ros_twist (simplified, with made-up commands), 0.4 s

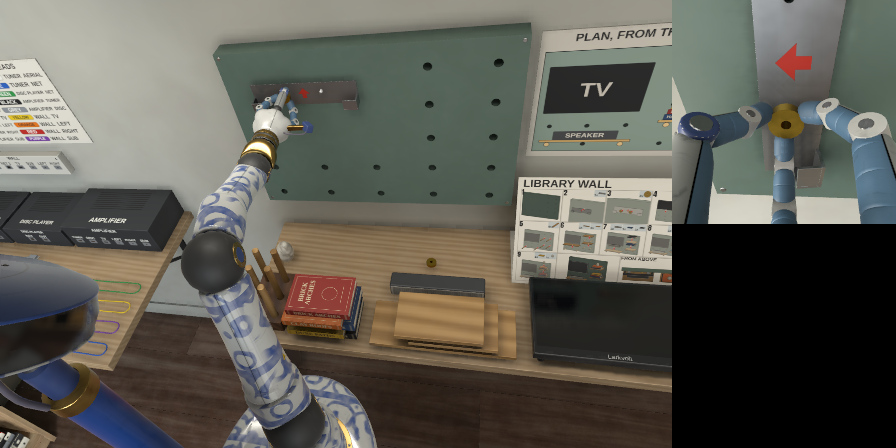R 734 165 556, 100 3 3, 1 49 -87, 23, tips 0 -19 146, 18 11 146, -16 9 146. Base. Camera -204 -298 1186, 63 28 -73, 22 -96 -18

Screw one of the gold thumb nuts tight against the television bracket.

twist: {linear: {x: -0.003, y: -0.002, z: 0.004}, angular: {x: 0.00, y: 0.00, z: 0.00}}
gripper: {position: 0.008}
thumb: {thumb_x: 0.000, thumb_y: 0.000, thumb_z: 0.000}
index: {index_x: 0.000, index_y: 0.000, index_z: 0.000}
middle: {middle_x: 0.000, middle_y: 0.000, middle_z: 0.000}
cmd_vel: {linear: {x: 0.000, y: 0.000}, angular: {z: 0.000}}
